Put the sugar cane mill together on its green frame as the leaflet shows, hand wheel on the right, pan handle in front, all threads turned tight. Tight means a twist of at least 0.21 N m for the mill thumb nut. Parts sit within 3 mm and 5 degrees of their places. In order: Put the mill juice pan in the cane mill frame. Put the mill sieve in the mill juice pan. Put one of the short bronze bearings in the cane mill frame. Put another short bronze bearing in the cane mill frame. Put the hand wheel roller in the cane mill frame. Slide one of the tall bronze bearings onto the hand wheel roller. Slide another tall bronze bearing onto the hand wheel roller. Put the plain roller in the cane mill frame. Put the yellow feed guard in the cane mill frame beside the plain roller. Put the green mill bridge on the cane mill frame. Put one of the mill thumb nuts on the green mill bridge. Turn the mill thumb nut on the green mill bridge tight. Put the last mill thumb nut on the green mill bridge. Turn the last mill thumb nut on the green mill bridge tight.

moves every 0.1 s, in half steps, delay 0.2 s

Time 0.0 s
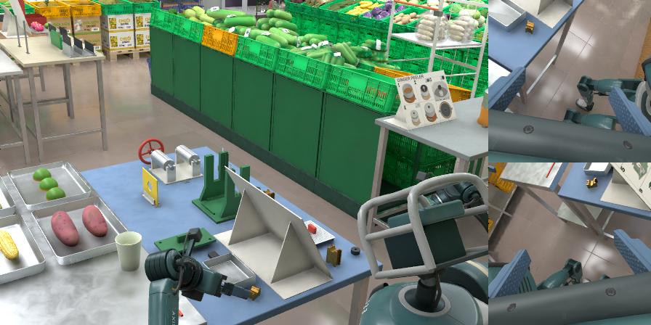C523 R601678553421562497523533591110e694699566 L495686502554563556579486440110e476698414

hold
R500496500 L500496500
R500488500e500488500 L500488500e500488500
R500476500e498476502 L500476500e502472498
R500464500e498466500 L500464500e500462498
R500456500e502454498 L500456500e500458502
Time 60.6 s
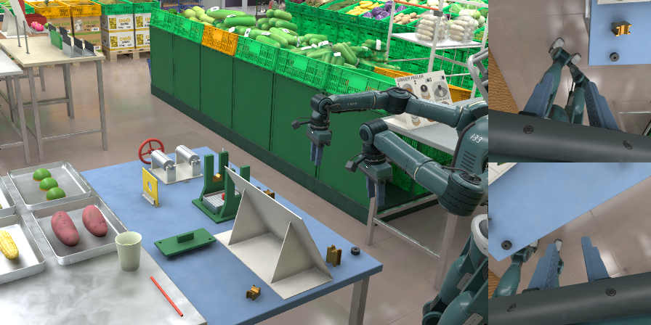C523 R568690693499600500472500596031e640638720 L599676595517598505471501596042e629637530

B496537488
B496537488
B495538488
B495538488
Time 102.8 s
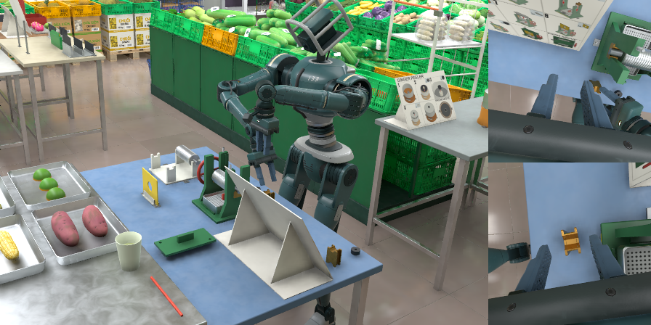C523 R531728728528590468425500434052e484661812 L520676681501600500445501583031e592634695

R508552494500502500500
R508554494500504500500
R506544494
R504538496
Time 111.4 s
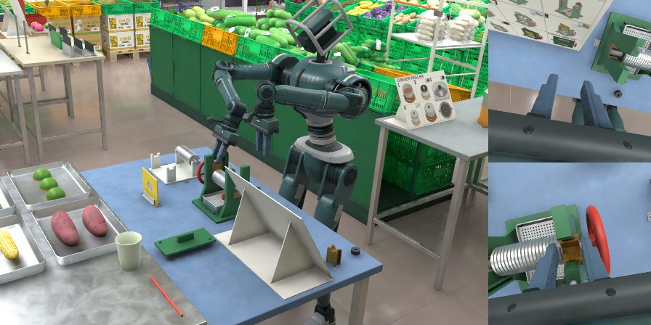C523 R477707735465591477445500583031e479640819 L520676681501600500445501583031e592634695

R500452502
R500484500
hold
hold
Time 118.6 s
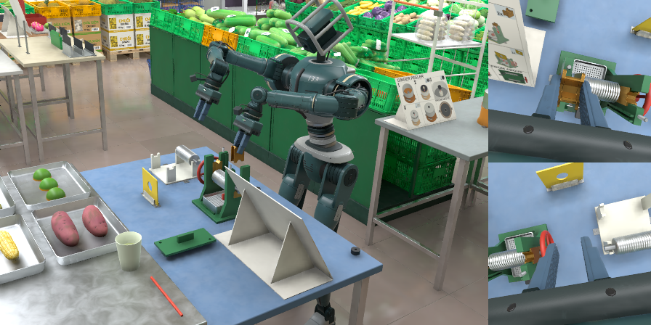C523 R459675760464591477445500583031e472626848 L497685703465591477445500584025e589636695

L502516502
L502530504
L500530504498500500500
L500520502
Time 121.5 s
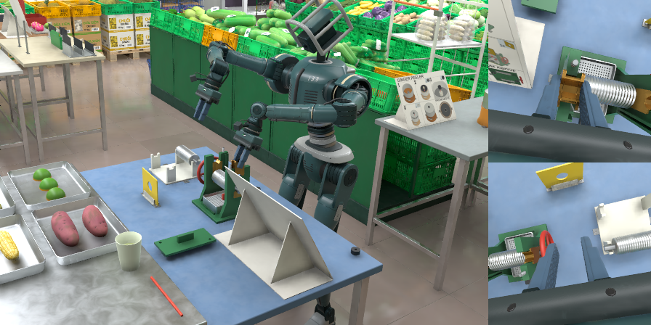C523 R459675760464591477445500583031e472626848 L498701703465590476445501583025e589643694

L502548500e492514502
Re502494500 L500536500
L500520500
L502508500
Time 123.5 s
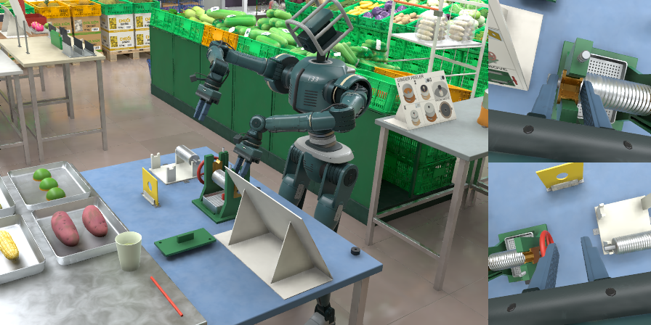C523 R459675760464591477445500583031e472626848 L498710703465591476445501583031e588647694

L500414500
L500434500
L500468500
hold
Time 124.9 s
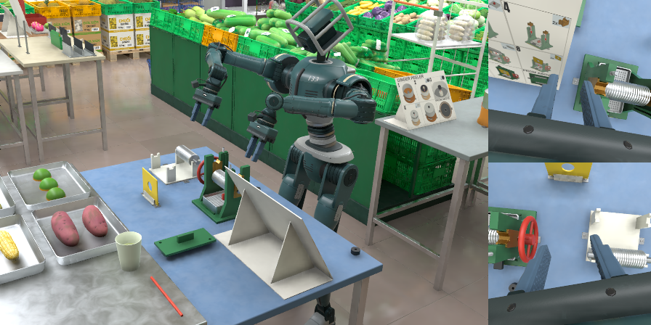C523 R457683768467590471420489559058e469630859 L512685685465591476445501584031e606638691

R493542542512450512500 L565472410
R495540542510450510500e504518550 L565474410
R495542542510452510500e506516546 L559476418
R493542540510452510500e508516544 L536484449
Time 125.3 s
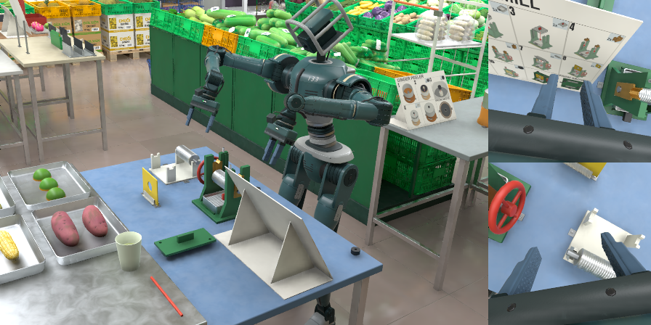C523 R456693777471590467405478524080e469636870 L526679665465591476445500583031e619640691

R493542542510452510500
R493540542510452510500
R494542544512452510500
R493542542512452510500
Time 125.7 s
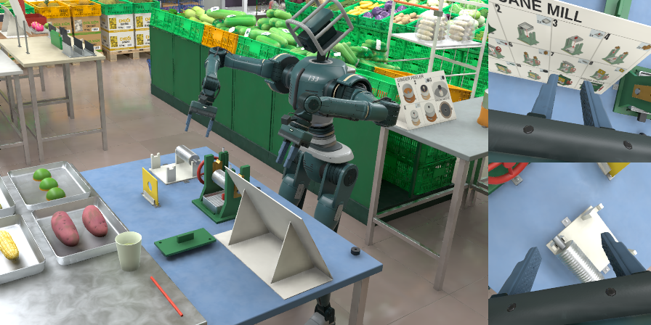C523 R454702786477590464405471487080e470640880 L535675654465591477445500583031e624640692

R493540540510454510500
R495524524506472506500
R498506508502490502500 L500500500
hold
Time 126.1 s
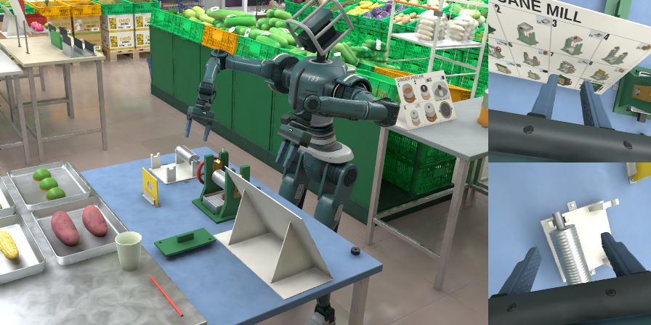C523 R453711795483592464419466452080e472644888 L535675654465591476445500583031e623640692

hold
hold
hold
R485526523
R469550543
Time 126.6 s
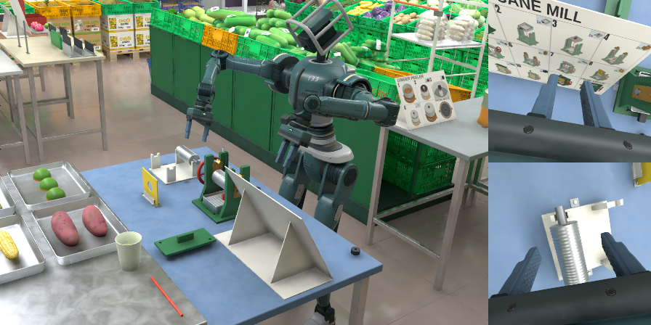C523 R453712796484592464422466448080e472644889 L535675654465591476445500583031e623640692

R466558545500502500500
R469558535e504514510
R478554513e496512492
R486552490e487514474
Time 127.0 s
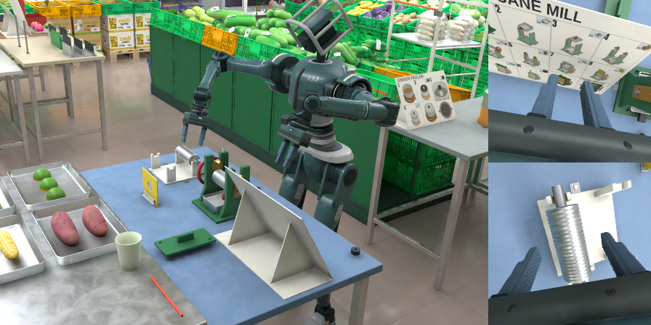C523 R447720803484592464422466448080e474648893 L535675654465591476445500583031e623640692

R489550480
R491548480
R496528488
hold
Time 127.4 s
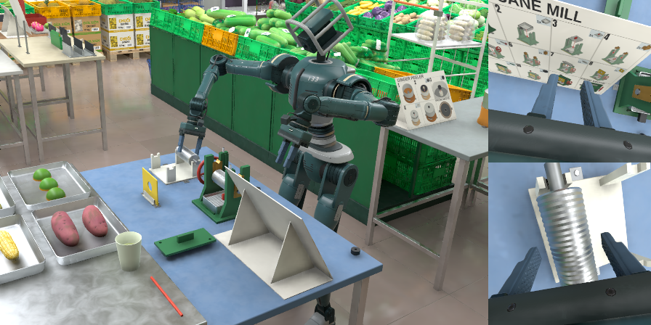C523 R443732803484592464421466448080e472651888 L535675654465591476445500583031e623640692

hold
R500498502500500500460
R498500500500500500460
R500500500500500500460
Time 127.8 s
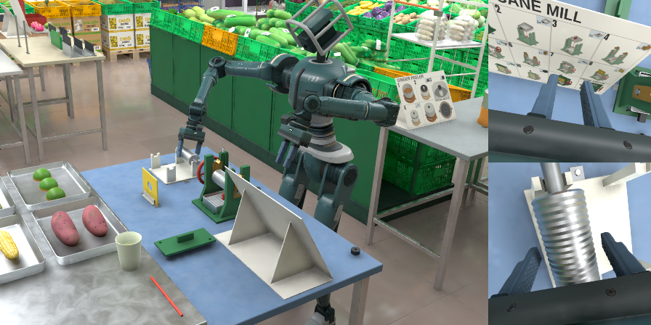C523 R443736801484592464421466448080e471652886 L535675654465591476445500583031e623640692

R500500500500500500460
R500500500500500500460
R500502502500500500490
R500498502500500500490
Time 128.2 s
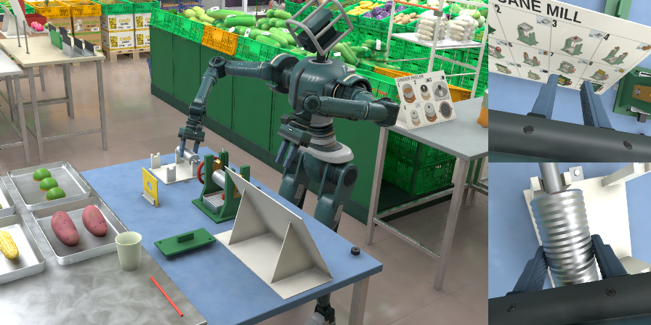C523 R443736801484592464422466448055e471652886 L535675654465591476445500583031e623640692

R500480502500500500490
R500458500
R500438496
R502438496
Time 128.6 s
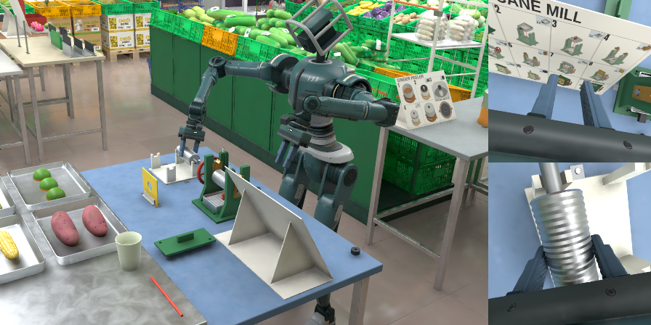C523 R443734802484592465421467448055e471652886 L534676654465591476445501583031e623640692

R500454500
hold
hold
hold
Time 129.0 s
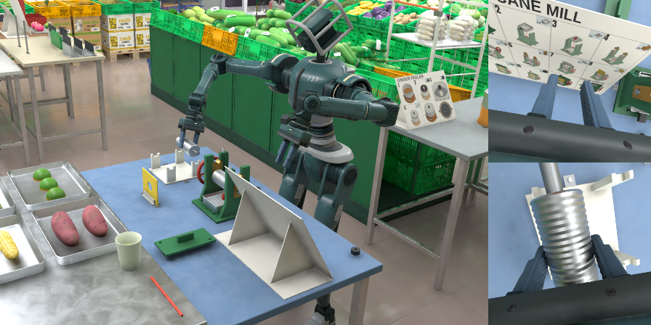C523 R443725801484592464422466448055e472649889 L534675654465591476445500583031e623640692

hold
hold
R502492498
R502490498
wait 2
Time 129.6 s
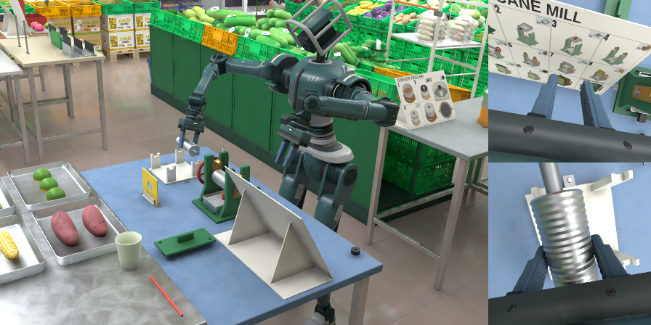C523 R443725801484592464422466448055e472649889 L534675654465591476445501583031e623640692

hold
R511454482
R521414463e495466484
R524396451e493462476
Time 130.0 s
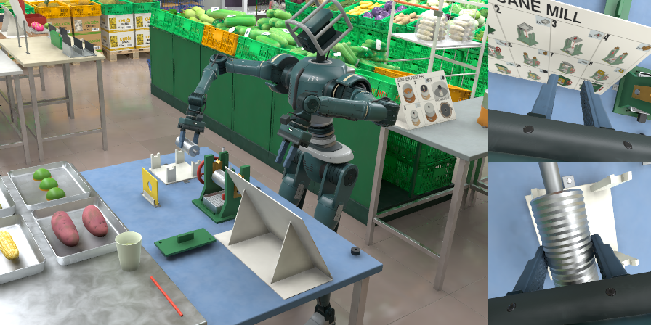C523 R443724801484592465421466448055e472649889 L534675654465591476445501583031e623640692

R526402455e495462478
R524404455498500500500e495462472
R524404455e495464468
R528410451498500500500e495466462
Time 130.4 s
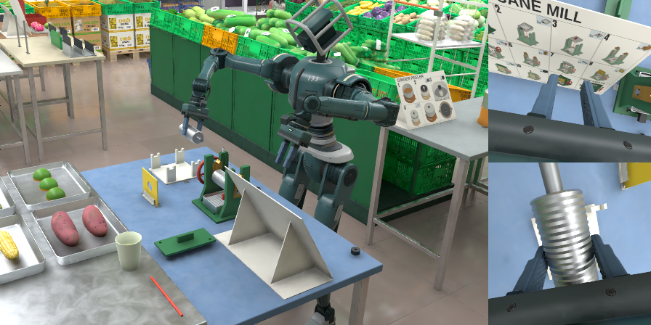C523 R448703791484592464422466448055e471641885 L534676654465591476445500583031e623640692

R530420447e496462456
R534436439498498500500e496466446
R536448431e496470438
R541466425e498472428
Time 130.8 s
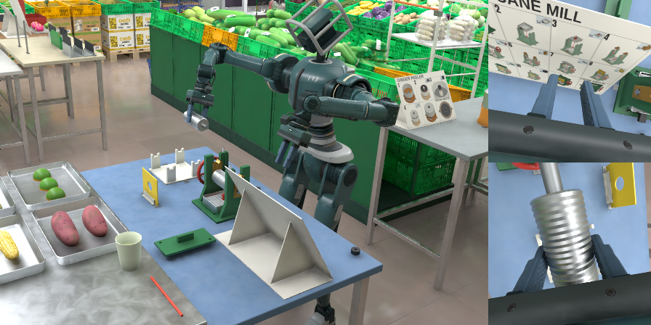C523 R454686780484592464421466448055e470633876 L534676654465591476445501583031e623640692

R545476416
R547486412498500500500
R549490410
R549496410
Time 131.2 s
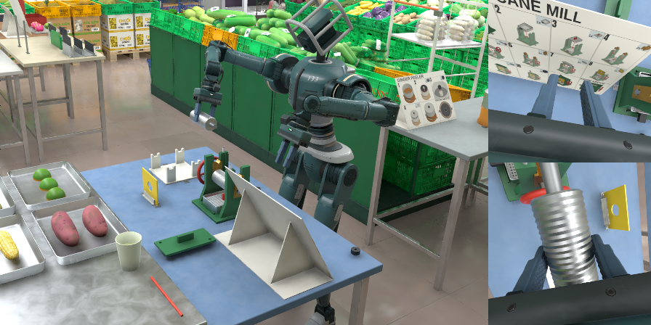C523 R464681763484592464422466448055e470628860 L534675654465591476445501583031e623640692

R549500412
R547508414
R545518416e527506415
R543532420e529514419
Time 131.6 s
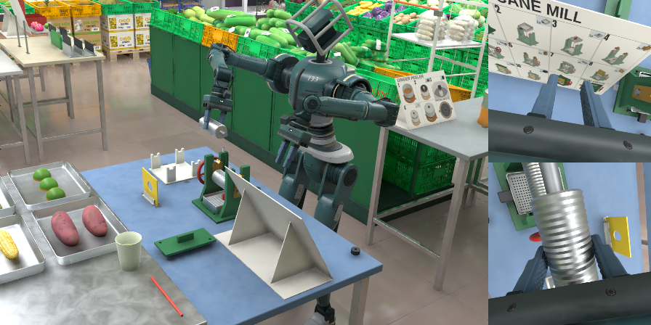C523 R475682743484592464422466448055e473627840 L534675654465591476445501583031e623640692

R541540425e531524421
R540546427e534532427
R536546435e536530433
R521528461e523520461
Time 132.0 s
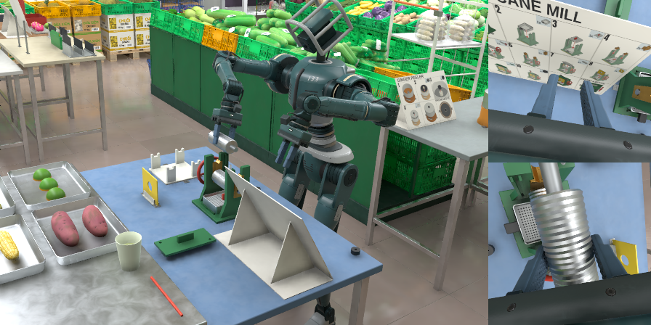C523 R485691725484592464422466448055e480631821 L534675654465591476445501583031e623640692

Re506506490
R496492504
hold
hold
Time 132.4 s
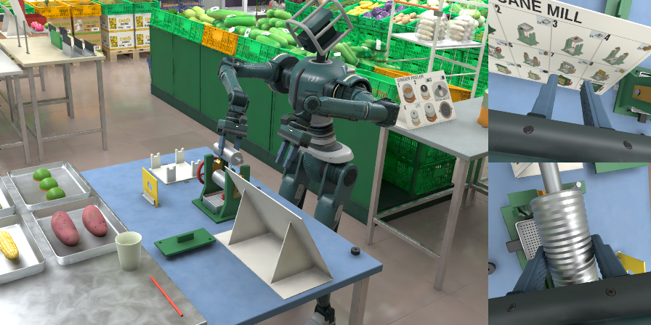C523 R489697718484592463422466448055e486636811 L534675654465591476445500583031e623640692

hold
hold
hold
hold
R500492502
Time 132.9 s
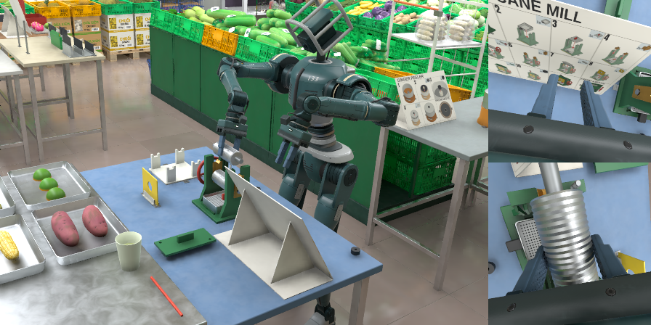C523 R489697718484592463422466448055e485636812 L534675654465591476445500583031e623640692

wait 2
R500496504498500500500
R498502504498500498500
R498518504
R500532502498500500500
R502540502
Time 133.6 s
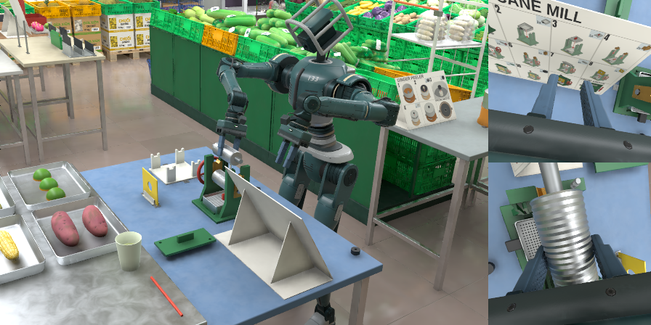C523 R489698718485592463421466448055e485636812 L534675654465591476445500583031e623640692

R500540502
R502532502
R502522502
R502514502
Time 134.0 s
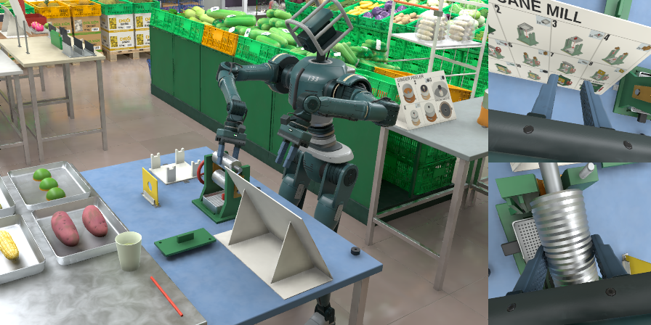C523 R489707718485591462421466448055e484641812 L534675654465591476445500583031e623640692

R500508502
R500502502
hold
hold
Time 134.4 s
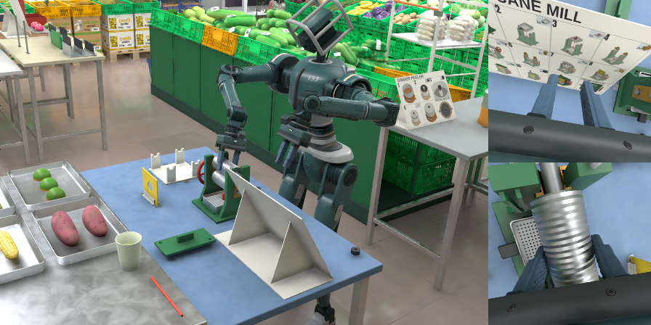C523 R489712718485592463421466449055e485644811 L535675654465591476445500583031e623640692

R500504500500498500513
hold
hold
R500504502500500498500
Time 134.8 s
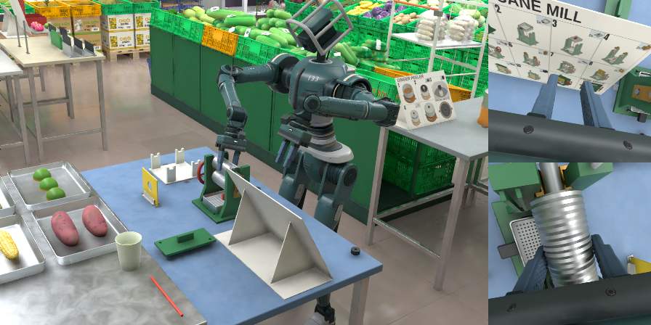C523 R489712718485591462422466448061e485644811 L535675654465591476445500583031e623640692

R502492502
R502474500
R500452500
R500436500e502460506
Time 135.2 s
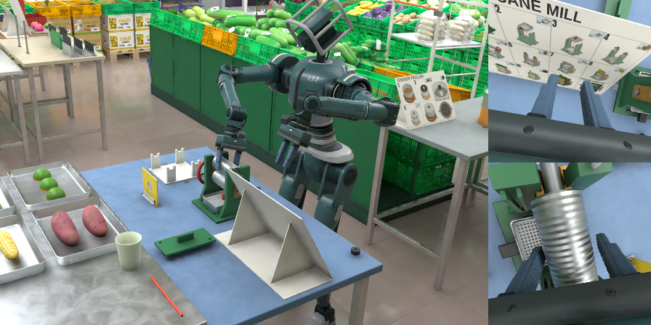C523 R489711718486591462422466448068e484644812 L535675654465591476445500583031e623640692

R500424500
R500418500
R500438500
R500472500
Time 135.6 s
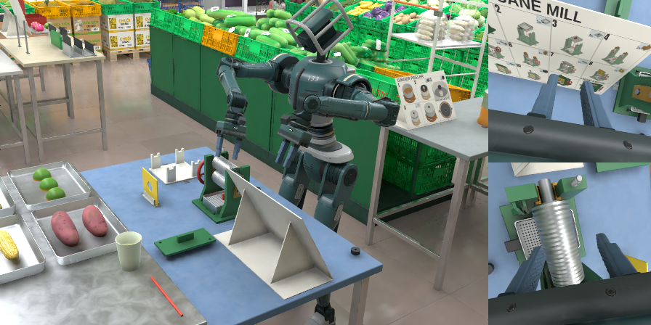C523 R489696718485591462422466448068e485636813 L535675654465591476445500583031e623640692

R500494500
hold
hold
B501500504
B506500514
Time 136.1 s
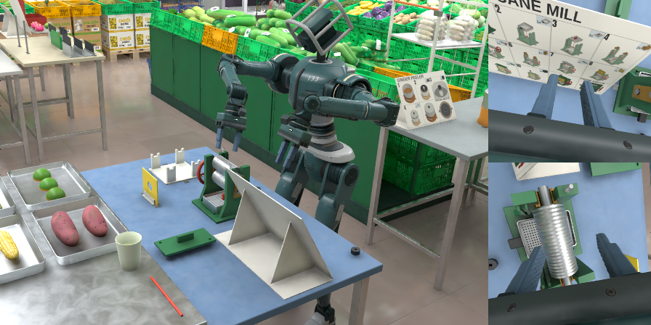C523 R489690719486592462422466448068e485633813 L535675654465591476445500583031e623640692

B512499528
B518499542
B522499554
B526499563
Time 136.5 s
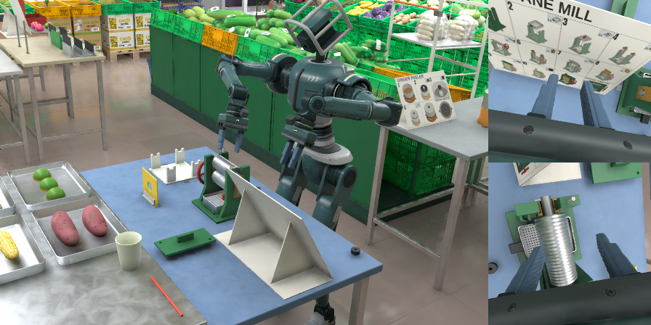C523 R491690713487591462424466445068e483633807 L540675651466591475441501581031e627640692

B528499568
B529499571
B528499569
B526499564
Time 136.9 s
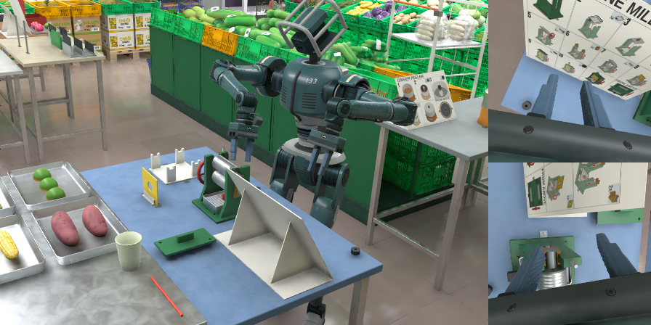C523 R504690690494592460436466431068e479633782 L564675638471591469427501568031e641640695

B522499555
B518499546
B513499533
B508499518
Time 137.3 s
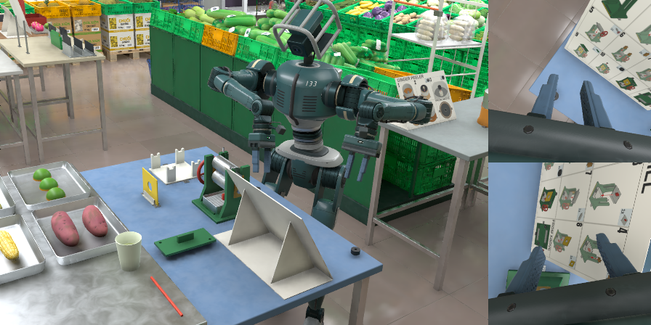C523 R522690669502592460450466420068e480633754 L591675630478591464415500553031e656640701

hold
hold
hold
hold
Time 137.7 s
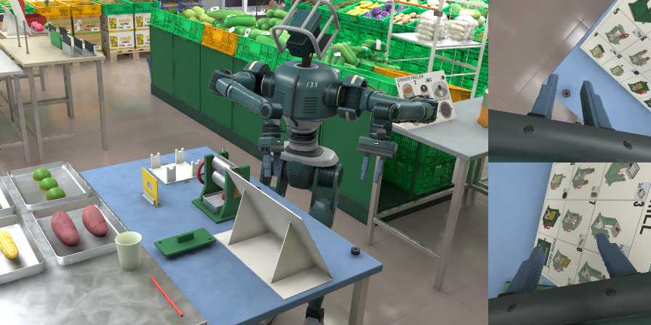C523 R529690663505592460456466417068e481633745 L600675628480591462412500547031e660640704

hold
hold
hold
R457480525502506498462
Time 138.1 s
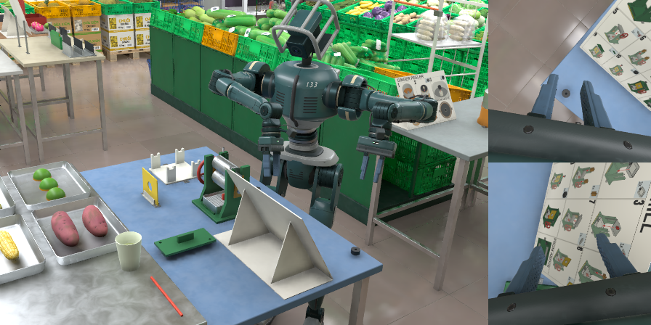C523 R529690663505592460456466417068e481633745 L600675628480591462412500547031e660640704

R414460553506512496500
R396450564506512496500
R398454564508512496500
R398460564508514496500
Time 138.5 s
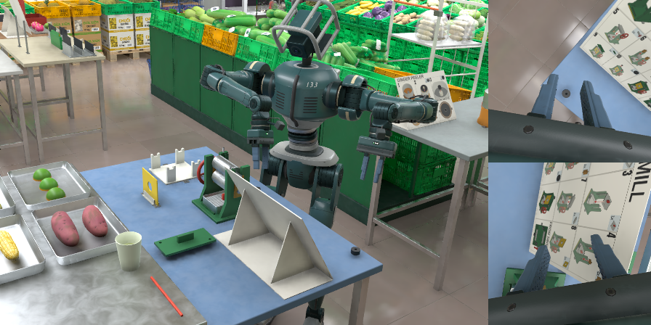C523 R517685670504592462450469419050e472630750 L600675628480591462412500547031e660640704

R398468564508514494500
R394478568508512494500e439494576
R392486568508512496500e445498578
R392494570508512496500e449508578
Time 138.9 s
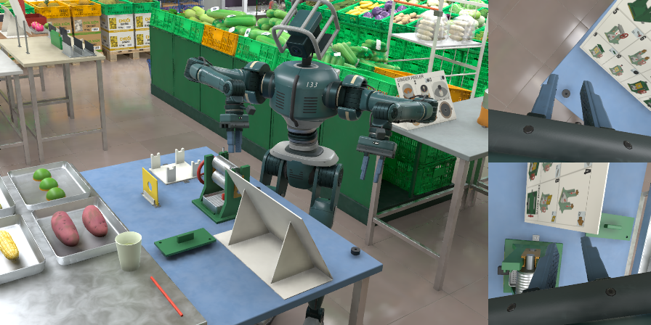C523 R494677683504594466442475423030e456626765 L600675628480591462412500547031e660640704

R394500568508512496500e455512578
R394502568510510496500e463514575
R392502570510510496500e468516573
R394504568508512494500e474518569
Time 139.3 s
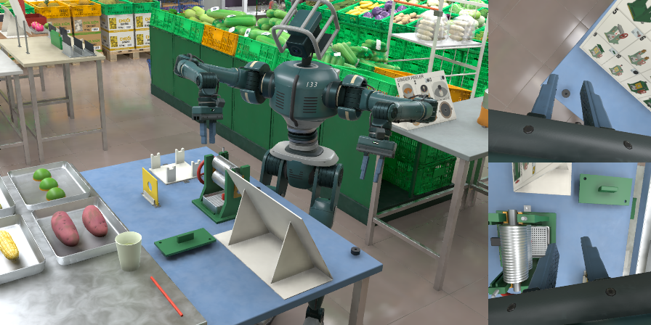C523 R470675698505596471434481427030e444627783 L600675628480591462412500547031e660640704

R396510566508512496500e480518563
R402524561508512496500
R410540557508512496500
R416560555508512496500
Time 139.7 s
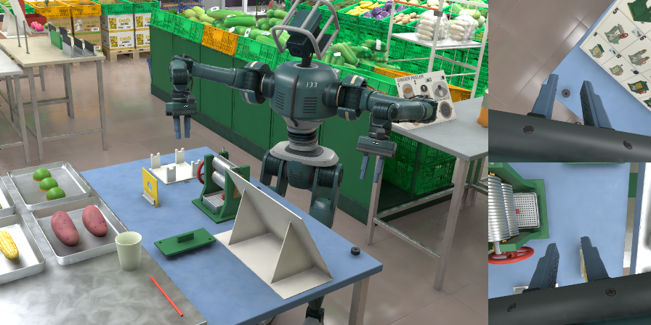C523 R446677712506597476428488432030e437631798 L600675628480591462412500547031e660640704

R420576553508512496500
R426586549508512496500
R428590547508512496500
R428592547506512496500
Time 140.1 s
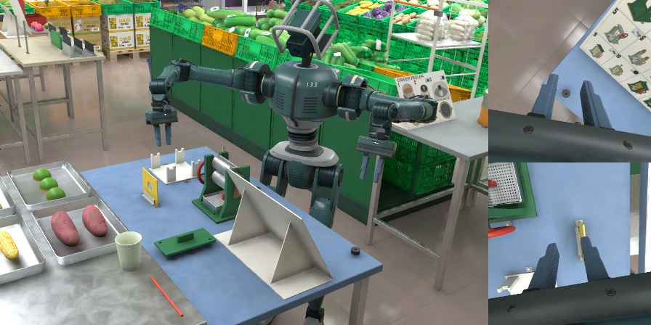C523 R427691723508598481421494438030e434638807 L600675628480591462412500547031e660640704

R433586544506510496500e498522506
R459552527504506498500
R486514506
hold
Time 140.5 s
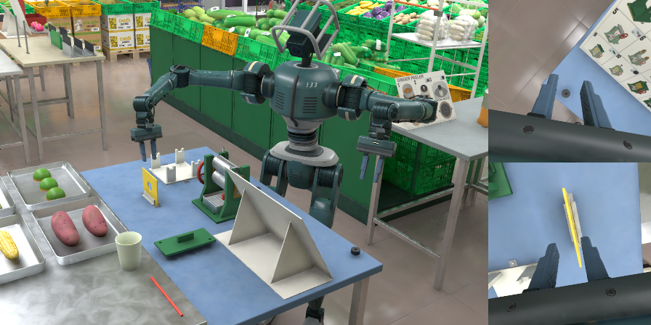C523 R412710732510598485416501445030e433645810 L600675628480591462412500547031e660640704

hold
hold
hold
R504524492
R508548486
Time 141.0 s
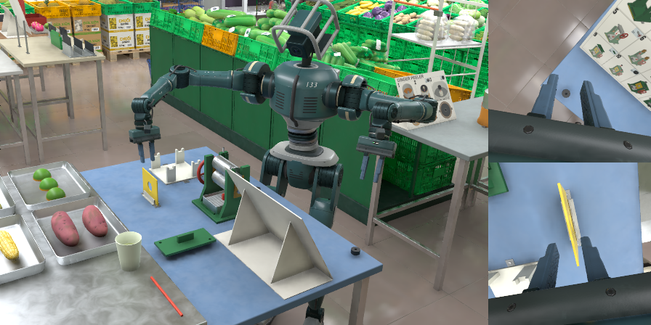C523 R412711732510598485416500445030e433645810 L600675628480591462412500547031e660640704

R508552488
R504542492
R502534496
R502528498
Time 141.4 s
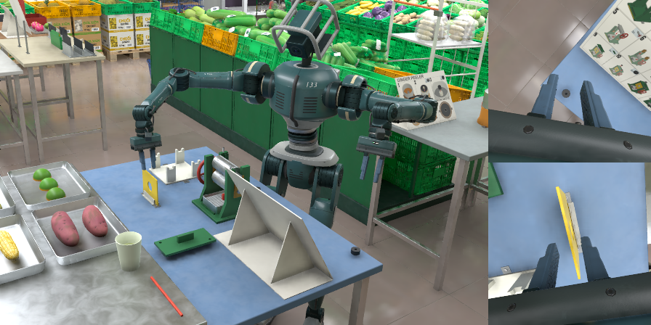C523 R413719730510598485416500445030e434648807 L600675628481591462412500547031e660640704

R502516500
R500504500
hold
R500500500500498500470
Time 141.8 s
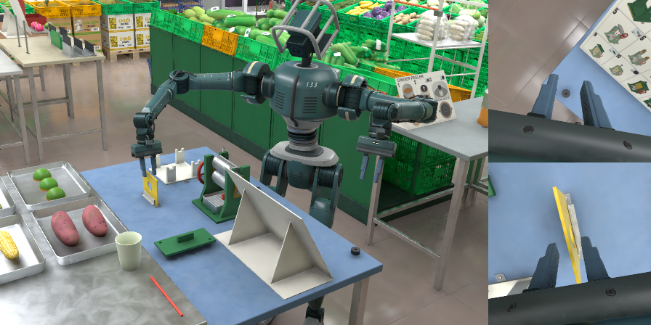C523 R413725730510598485416500445030e434650806 L600675628480591462412500547031e660640704

hold
hold
hold
hold
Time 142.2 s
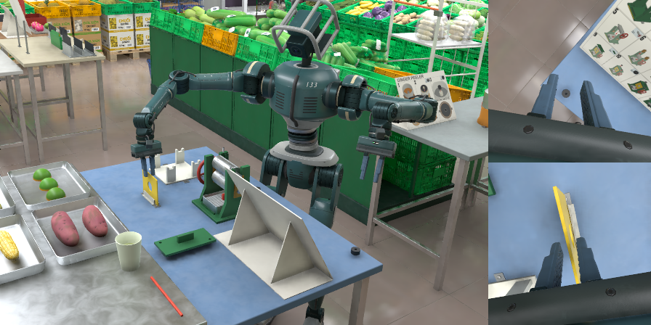C523 R413725730510598485417500444015e434650806 L600675628480591462412500547031e660640704

hold
R500496500
R500480500
R500462500
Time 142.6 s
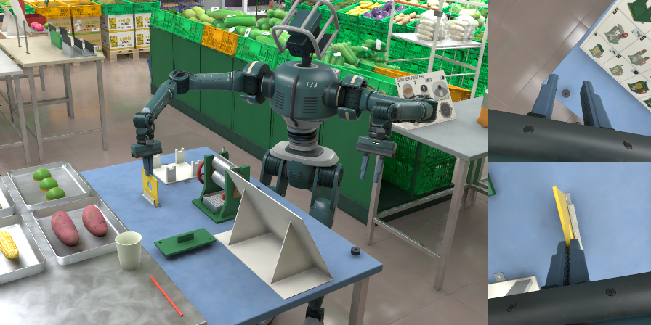C523 R413725730510598485417500444003e434650805 L600675628480591462412500547031e660640704

R500454500
R500456500
R500472500
hold
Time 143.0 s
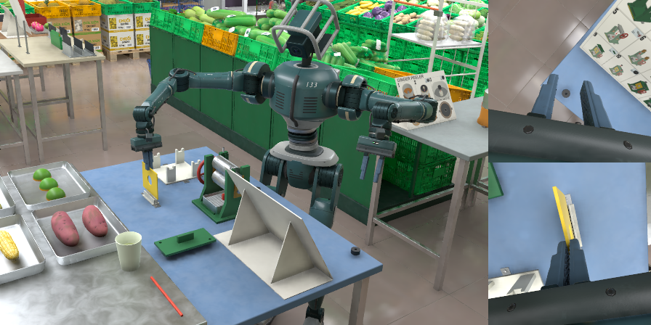C523 R413717730510598485417500444003e434648807 L600675628480591462412500547031e660640704

hold
hold
R526454497
R552408494e501466518
R564388494500502500500e503458518
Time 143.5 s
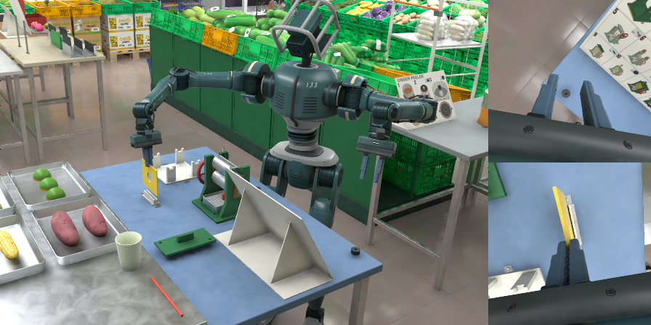C523 R414714730510598486417501445003e434647807 L600675628481591462412500547031e660640704

R564392496
R564396494
R566400494
R576414493
